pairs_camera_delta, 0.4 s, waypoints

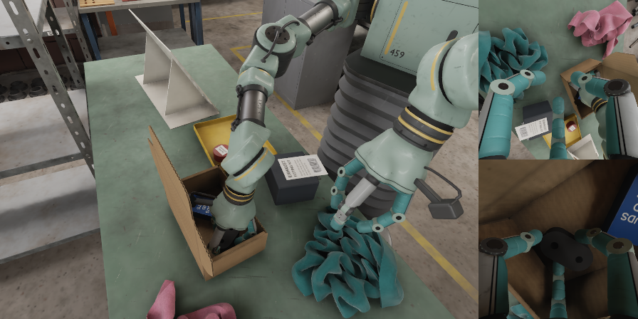R -34 182 627, -21 76 61, 48 -47 74, 49, tips 0 -33 146, 29 17 146, -27 16 146. L 169 87 428, -35 77 54, -70 17 -69, 40, tips 0 28 147, 24 -14 147, -24 -14 147. Base. Camera 1460, 3 -71 -71

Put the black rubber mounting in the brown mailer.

R: position x=+0 y=+0 z=+0 rotation rx=+0.0 ry=+0.0 rz=+0.0 grip=+9 thumb thumb_x=+0 thumb_y=-4 thumb_z=+0 index index_x=+3 index_y=+2 index_z=+0 middle middle_x=-5 middle_y=+2 middle_z=+0 | L: position x=+0 y=+0 z=+0 grip=-1 thumb thumb_x=+0 thumb_y=-1 thumb_z=+0 index index_x=+0 index_y=+0 index_z=+0 middle middle_x=+1 middle_y=+1 middle_z=+0 | base forward=+0 left=+0 turn_left=+0.0
